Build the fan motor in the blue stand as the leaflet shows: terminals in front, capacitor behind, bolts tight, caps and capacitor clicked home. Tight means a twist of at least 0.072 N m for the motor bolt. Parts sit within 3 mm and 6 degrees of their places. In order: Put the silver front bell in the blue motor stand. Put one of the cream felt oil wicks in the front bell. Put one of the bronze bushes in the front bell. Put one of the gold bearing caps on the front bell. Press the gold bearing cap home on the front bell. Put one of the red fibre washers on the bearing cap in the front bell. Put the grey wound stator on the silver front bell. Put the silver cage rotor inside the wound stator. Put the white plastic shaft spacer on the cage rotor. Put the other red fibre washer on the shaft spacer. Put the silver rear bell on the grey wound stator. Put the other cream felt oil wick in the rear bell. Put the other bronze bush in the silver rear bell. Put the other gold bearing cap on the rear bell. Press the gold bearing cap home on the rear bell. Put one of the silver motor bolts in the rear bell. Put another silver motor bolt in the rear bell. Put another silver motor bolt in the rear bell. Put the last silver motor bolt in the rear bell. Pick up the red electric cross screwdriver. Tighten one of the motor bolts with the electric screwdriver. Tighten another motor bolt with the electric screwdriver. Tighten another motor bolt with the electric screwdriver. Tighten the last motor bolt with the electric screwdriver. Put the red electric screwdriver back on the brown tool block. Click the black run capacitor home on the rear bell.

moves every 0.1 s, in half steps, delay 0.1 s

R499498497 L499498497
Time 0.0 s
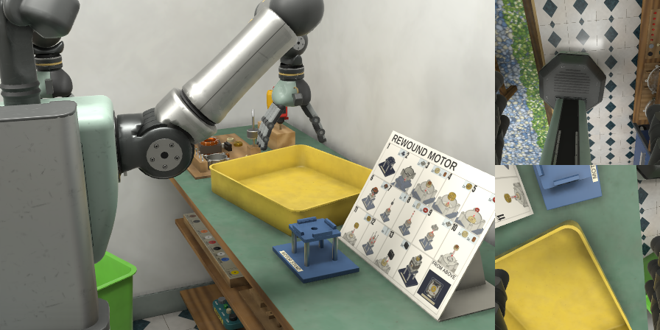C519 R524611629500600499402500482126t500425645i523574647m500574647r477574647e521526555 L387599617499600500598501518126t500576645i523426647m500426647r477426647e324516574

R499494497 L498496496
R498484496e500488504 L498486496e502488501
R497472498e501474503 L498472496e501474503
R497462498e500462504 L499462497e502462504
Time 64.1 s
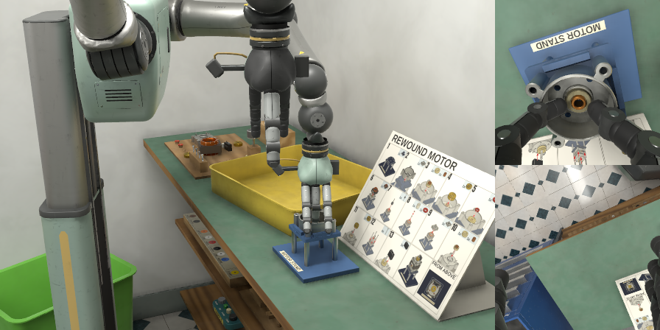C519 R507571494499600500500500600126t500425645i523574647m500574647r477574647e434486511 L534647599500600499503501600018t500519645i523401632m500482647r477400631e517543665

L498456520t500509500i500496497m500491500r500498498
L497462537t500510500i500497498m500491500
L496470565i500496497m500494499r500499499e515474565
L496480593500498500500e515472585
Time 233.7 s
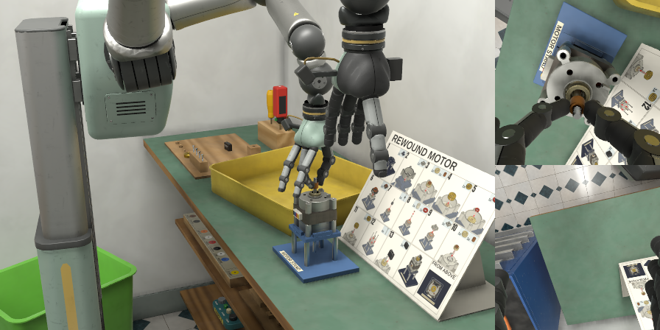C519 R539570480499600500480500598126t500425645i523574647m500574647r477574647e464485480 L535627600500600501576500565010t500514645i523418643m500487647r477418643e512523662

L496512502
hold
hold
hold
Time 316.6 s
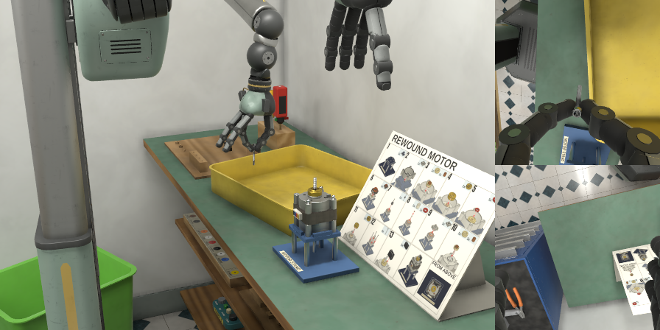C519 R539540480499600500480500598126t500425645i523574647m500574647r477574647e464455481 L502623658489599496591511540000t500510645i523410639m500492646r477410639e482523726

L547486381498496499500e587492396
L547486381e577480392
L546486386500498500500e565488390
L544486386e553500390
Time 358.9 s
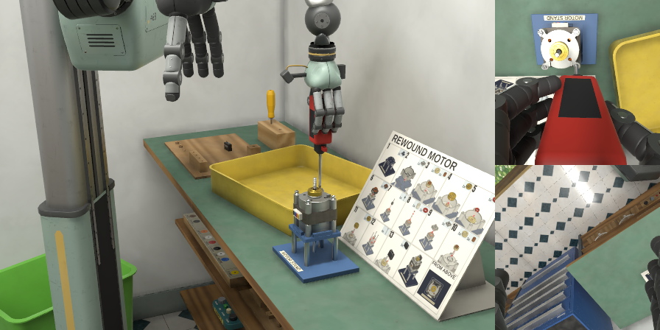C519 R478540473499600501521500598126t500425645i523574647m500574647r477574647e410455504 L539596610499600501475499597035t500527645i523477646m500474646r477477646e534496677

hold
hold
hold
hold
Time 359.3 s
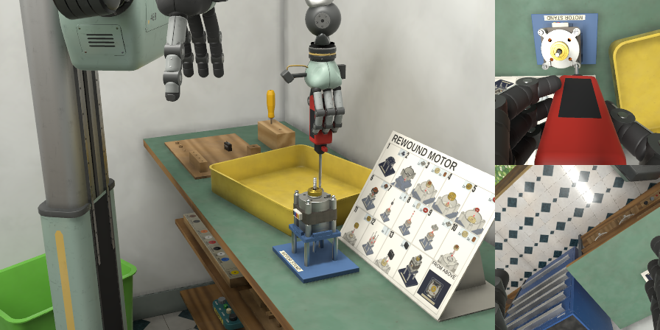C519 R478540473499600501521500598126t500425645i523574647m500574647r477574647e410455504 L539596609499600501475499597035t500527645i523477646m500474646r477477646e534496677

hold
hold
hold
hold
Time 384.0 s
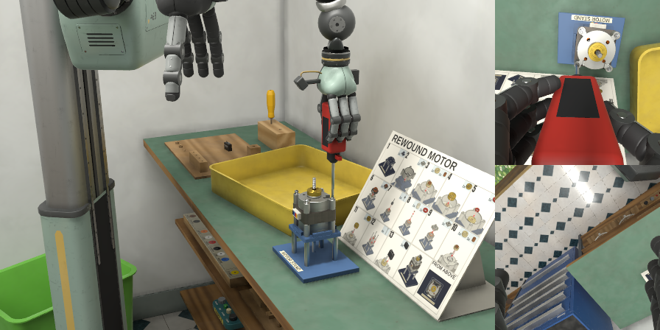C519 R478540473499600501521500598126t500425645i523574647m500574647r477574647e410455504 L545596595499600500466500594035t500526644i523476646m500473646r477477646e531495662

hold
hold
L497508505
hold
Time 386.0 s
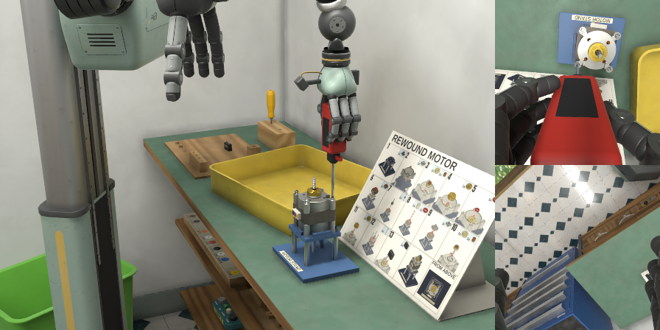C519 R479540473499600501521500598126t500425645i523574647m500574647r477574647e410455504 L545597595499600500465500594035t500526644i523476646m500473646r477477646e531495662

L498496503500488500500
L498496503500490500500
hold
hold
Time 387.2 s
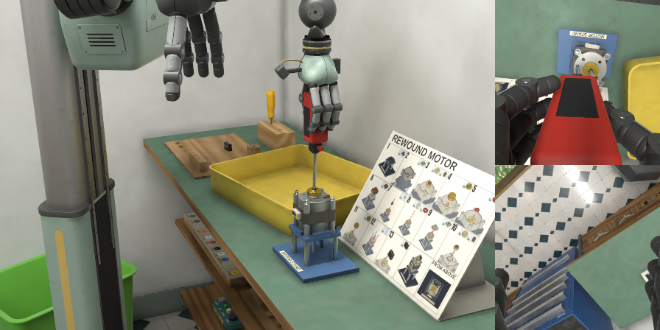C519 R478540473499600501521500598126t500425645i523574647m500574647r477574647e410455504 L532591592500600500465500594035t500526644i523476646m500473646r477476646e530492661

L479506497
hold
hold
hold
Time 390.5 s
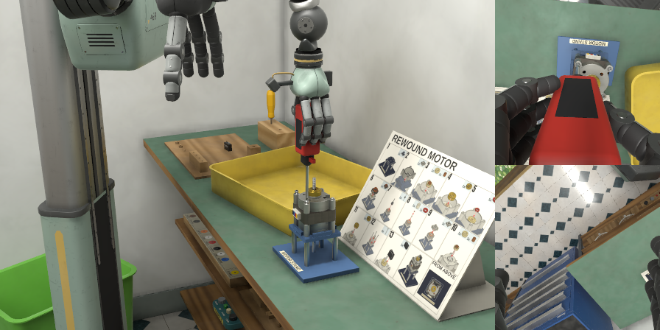C519 R478540473499600501521500598126t500425645i523574647m500574647r477574647e410455504 L530596590500600500466500594035t500526644i523476646m500473646r477476646e530496659

Lt500463481
L497508505
hold
L497506505
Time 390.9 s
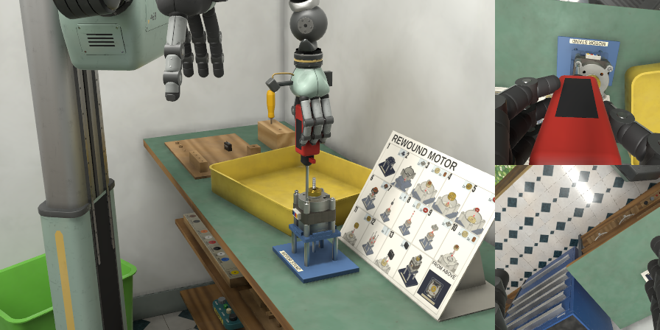C519 R478540473499600501521500598126t500425645i523574647m500574647r477574647e410455504 L530596590500600500466500594035t500526644i523476646m500473646r477476646e531496659

hold
hold
hold
hold
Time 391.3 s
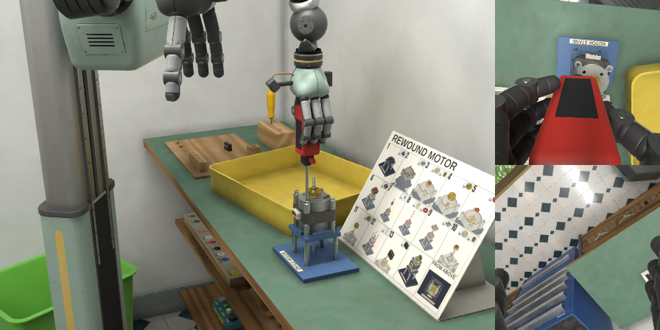C519 R478540473499600501521500598126t500425645i523574647m500574647r477574647e410455504 L530596590500600500466500594035t500526644i523476646m500473646r477476646e531496659

hold
L497506505
hold
L497508505
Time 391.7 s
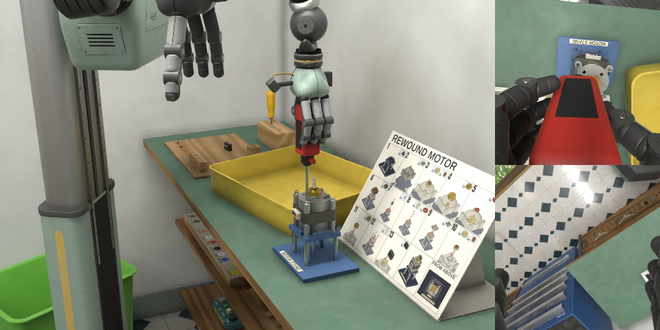C519 R478540473499600501521500598126t500425645i523574647m500574647r477574647e410455504 L530596590500600500466500594035t500526644i523476646m500473646r477476646e531496659

hold
L497506505
hold
hold
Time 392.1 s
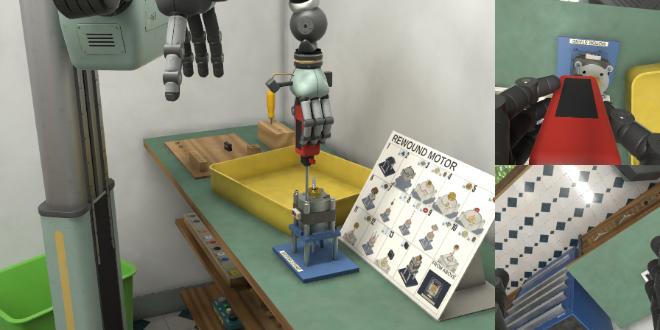C519 R478540473499600501521500598126t500425645i523574647m500574647r477574647e410455504 L530596590500600500466500594035t500526644i523476646m500473646r477476646e531496659

hold
hold
L497508505
hold
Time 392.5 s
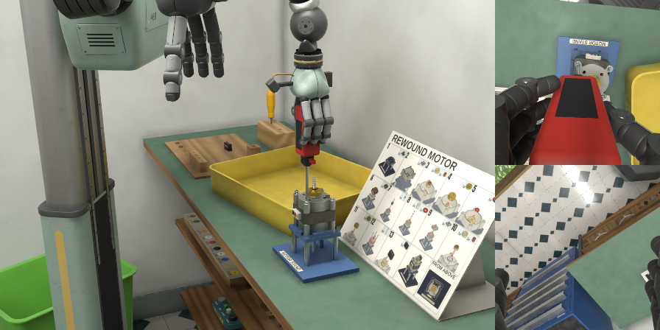C519 R478540473499600501521500598126t500425645i523574647m500574647r477574647e410455504 L530596590500600500466500594035t500526644i523476646m500473646r477476646e531496659

L497506505
hold
hold
hold
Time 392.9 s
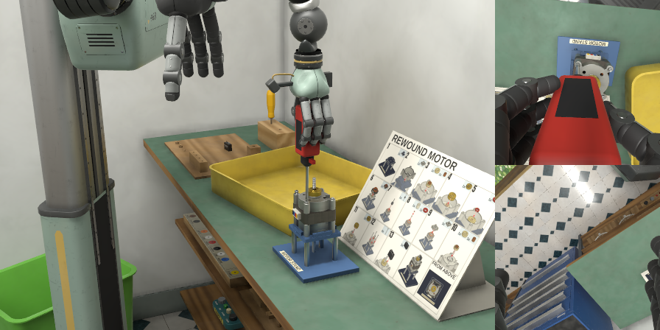C519 R478540473499600501521500598126t500425645i523574647m500574647r477574647e410455504 L530596590500600500466500594035t500526644i523476646m500473646r477476646e531496659

hold
L495508504
hold
hold
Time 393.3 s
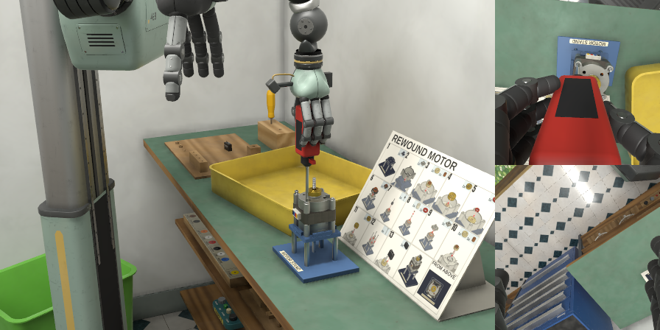C519 R478540473499600501521500598126t500425645i523574647m500574647r477574647e410455504 L530596590500600500466500594035t500526644i523476646m500473646r477476646e531496658

hold
hold
hold
hold
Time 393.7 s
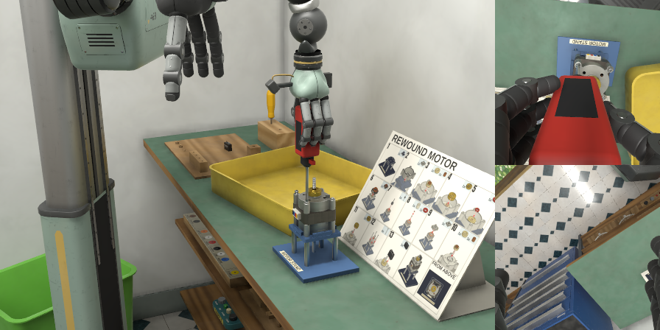C519 R478540473499600501521500598126t500425645i523574647m500574647r477574647e410455504 L530597590500600500466500594035t500526644i523476646m500473646r477476646e531496658

L497506505500502500500
hold
L498496503500500500500
hold
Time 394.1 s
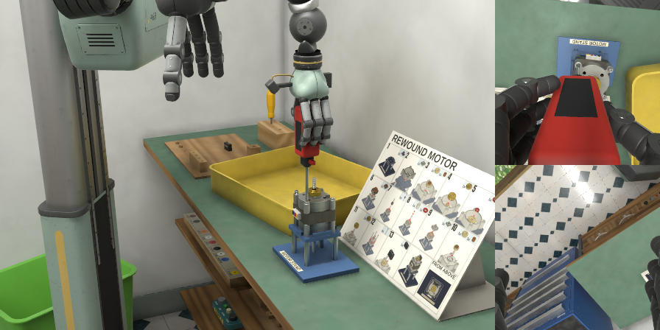C519 R478540473499600501521500598126t500425645i523574647m500574647r477574647e410455504 L530597590500600500465500594035t500526644i523476646m500473646r477477646e531496658

hold
hold
L498498503
hold
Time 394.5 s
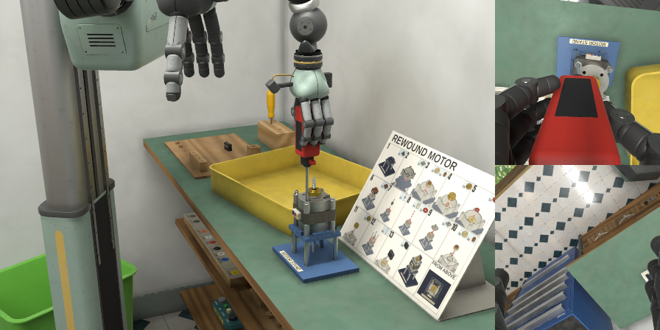C519 R479540473499600501521500598126t500425645i523574647m500574647r477574647e410455504 L530597590500600500465500594035t500526644i523476646m500473646r477477646e531496658

L498498503500494500500
L498496503500488500500
L498496503500490500500
hold
hold
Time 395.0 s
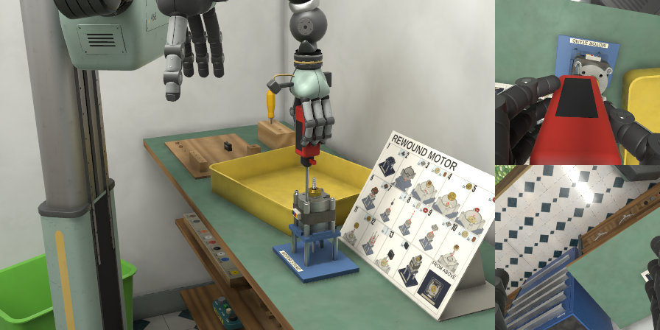C519 R479540473499600501521500598126t500425645i523574647m500574647r477574647e410455504 L530597590500600500459500591035t500526644i523476646m500473646r477476646e531497659

L496474502
L496454507
L493456519500502500500e494458515
L489470535500506500500e495456525
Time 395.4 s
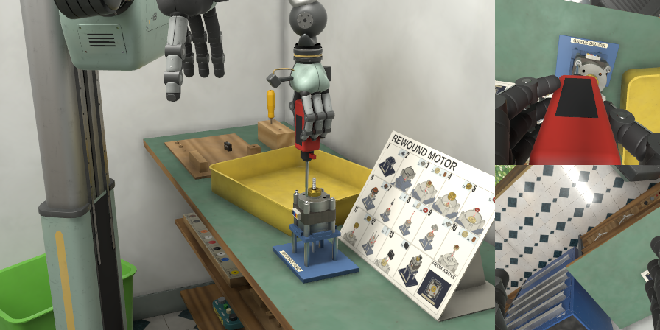C519 R479540473499600501521500598126t500425645i523574647m500574647r477574647e410455504 L530591591500600500459500591035t500526644i523476646m500473646r477476646e530492661

L482488554500508500500e502474540
L480506565500508500500e508494549
L484514555500506500500e507502539
L488514540500504500500e505506526
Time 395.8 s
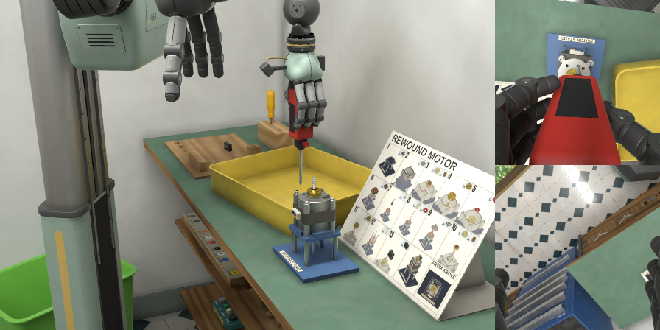C519 R478540473499600501521500598126t500425645i523574647m500574647r477574647e410455504 L526590602500600500465500593035t500526644i523476646m500473646r477476646e531488670

L492508521e503506511
L494500506e502504501
Le499498497
hold
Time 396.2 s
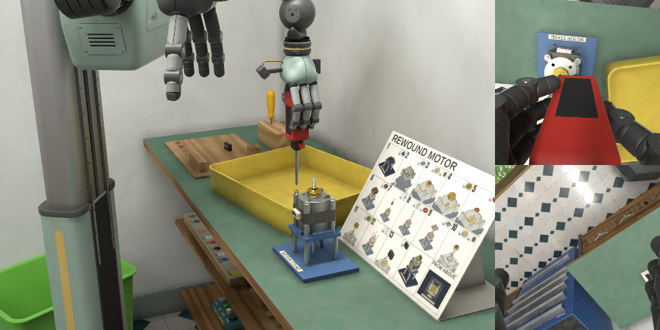C519 R479540473499600501521500598126t500425645i523574647m500574647r477574647e410455504 L525592605500600500466500594035t500526644i523476646m500473646r477476646e532489672

hold
L498502503
L499506502
L499508502t500463482i500523491m500525491r500522492
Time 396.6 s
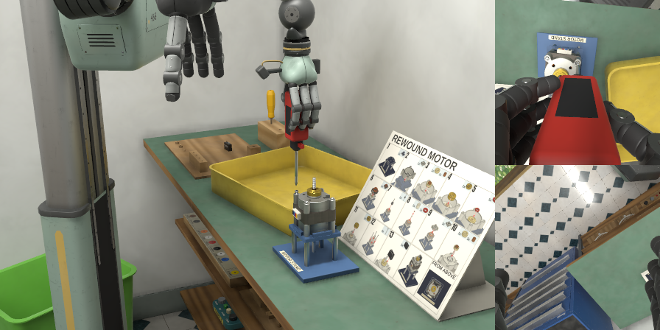C519 R478540473499600501521500598126t500425645i523574647m500574647r477574647e410455504 L525593605500600500466500594035t500526644i523476646m500473646r477476646e532490672

L497504501
L496500502
hold
hold
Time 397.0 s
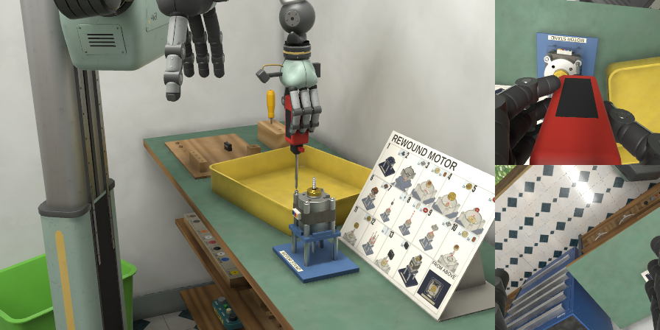C519 R479540473499600501521500598126t500425645i523574647m500574647r477574647e410455504 L525594605500600500466500594035t500526644i523476646m500473646r477476646e532490671

hold
L498500503
L499504502
L499506502
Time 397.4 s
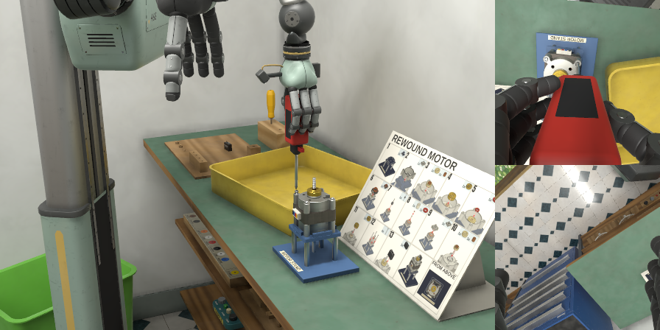C519 R478540473499600501521500598126t500425645i523574647m500574647r477574647e410455504 L525595605500600500466500594035t500526644i523476646m500473646r477476646e532491671

L498506503
L496506502
L496506502
L498508503
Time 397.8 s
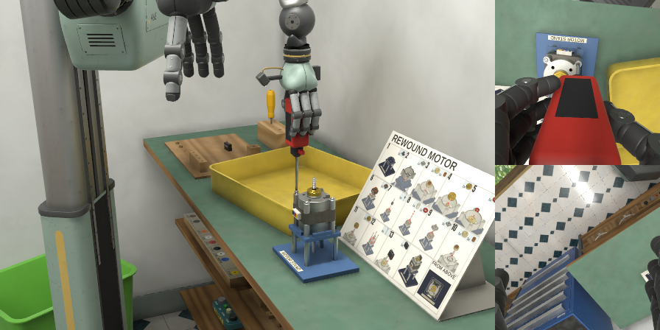C519 R478540473499600501521500598126t500425645i523574647m500574647r477574647e410455504 L525596605500600500466500594035t500526644i523476646m500473646r477477646e532491671

hold
L498506503
hold
hold
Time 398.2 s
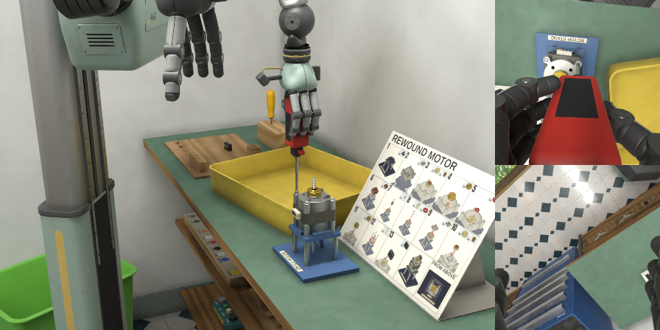C519 R478540473499600501521500598126t500425645i523574647m500574647r477574647e411455504 L525596605500600500466500594035t500526644i523476646m500473646r477477646e532492671

hold
L497506505
hold
hold
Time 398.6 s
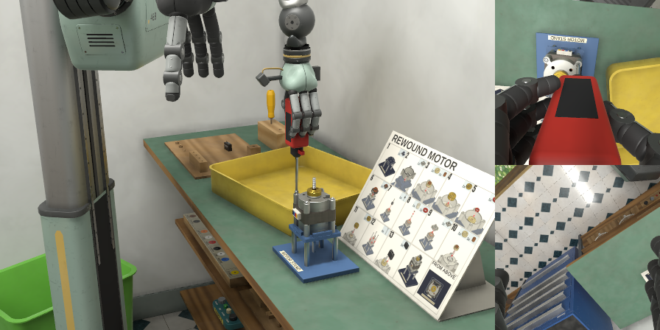C519 R478540473499600501521500598126t500425645i523574647m500574647r477574647e410455504 L525596605500600500466500594035t500526644i523476646m500473646r477477646e532492671

L498506503
hold
hold
hold
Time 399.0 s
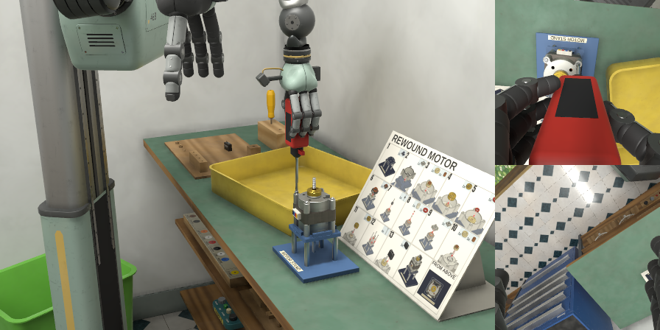C519 R478540473499600501521500598126t500425645i523574647m500574647r477574647e410455504 L525596605500600500466500594035t500526644i523476646m500473646r477477646e532492671

hold
hold
L498506503
hold
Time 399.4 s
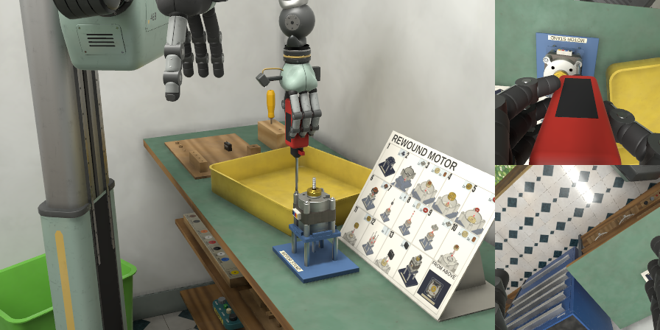C519 R478540473499600501521500598126t500425645i523574647m500574647r477574647e410455504 L525596605500600500466500594035t500526644i523476646m500473646r477477646e532492671

hold
L497506505
hold
L498506503
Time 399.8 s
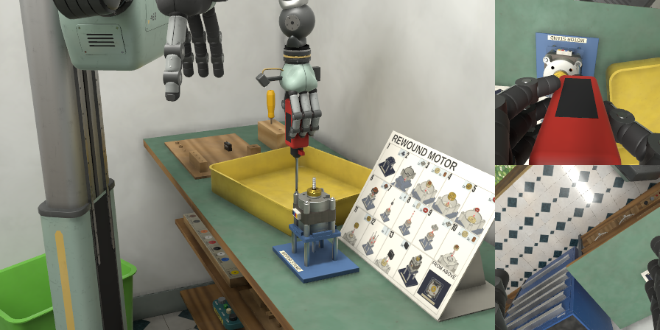C519 R478540473499600501521500598126t500425645i523574647m500574647r477574647e410455504 L525596605500600500466500594035t500526644i523476646m500473646r477477646e532492671

hold
hold
hold
hold
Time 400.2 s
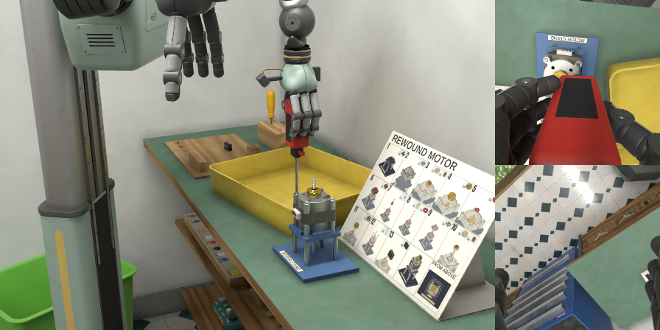C519 R478540473499600501521500598126t500425645i523574647m500574647r477574647e410455504 L525596605500600500466500594035t500526644i523476646m500473646r477477646e532492671

L497508505
hold
L498506503
hold
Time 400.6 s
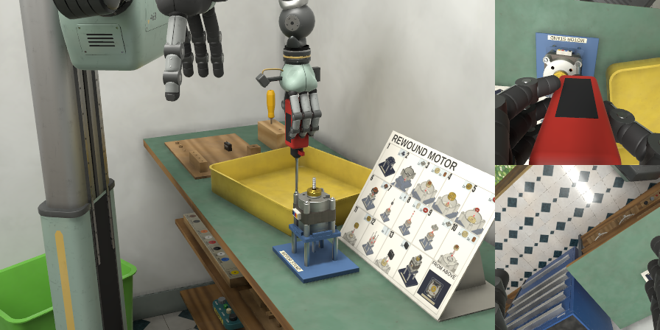C519 R478540473499600501521500598126t500425645i523574647m500574647r477574647e410455504 L525596605500600500466500594035t500526644i523476646m500473646r477477646e532492671

hold
hold
hold
hold
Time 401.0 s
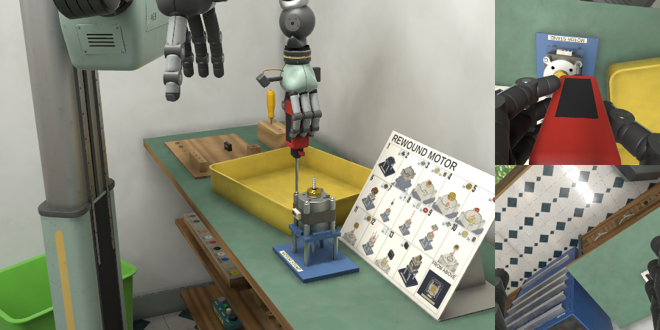C519 R478540473499600501521500598126t500425645i523574647m500574647r477574647e410455504 L525596605500600500466500594035t500526644i523476646m500473646r477477646e532492671

L497506505
hold
L498506503
hold
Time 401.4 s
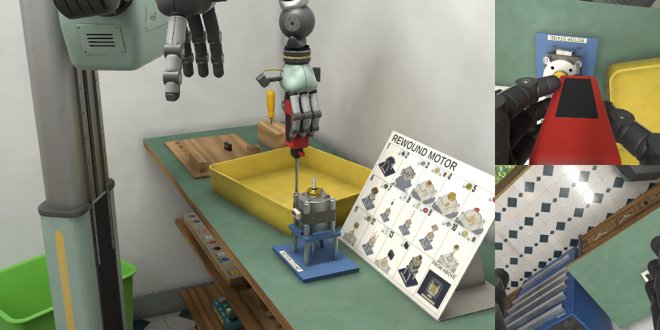C519 R478540473499600501521500598126t500425645i523574647m500574647r477574647e410455504 L525596605500600500466500594035t500526644i523476646m500473646r477477646e532492671

hold
hold
hold
L498508503
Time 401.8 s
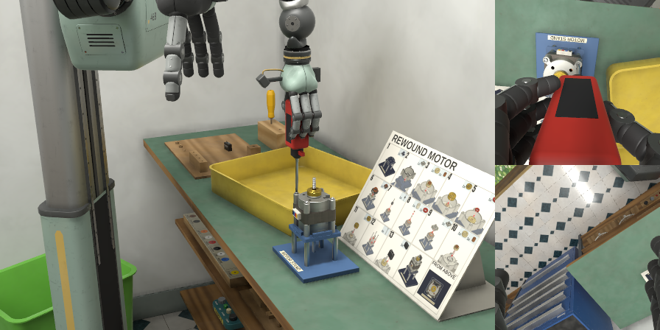C519 R478540473499600501521500598126t500425645i523574647m500574647r477574647e410455504 L525597605500600500466500594035t500526644i523476646m500473646r477477646e532492671

hold
L497506505
hold
hold
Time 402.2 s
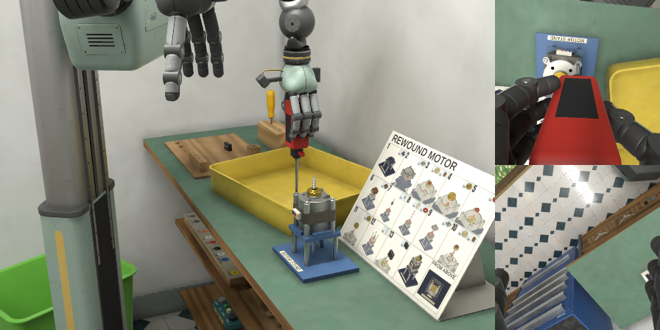C519 R478540473499600501521500598126t500425645i523574647m500574647r477574647e410455504 L525597605500600500466500594035t500526644i523476646m500473646r477477646e532492671

hold
hold
hold
hold
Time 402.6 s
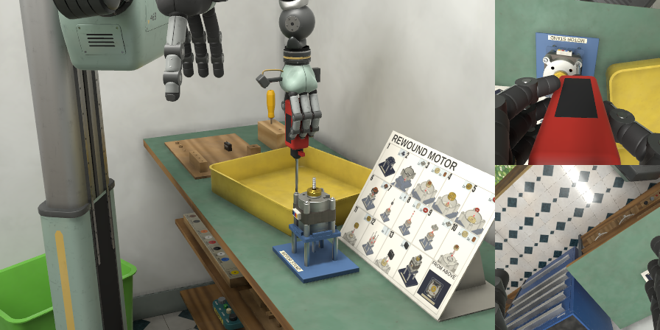C519 R478540473499600501521500598126t500425645i523574647m500574647r477574647e410455504 L525597605500600500465500594035t500526644i523476646m500473646r477477646e532492671

L498496503500500500500
hold
hold
L498498503
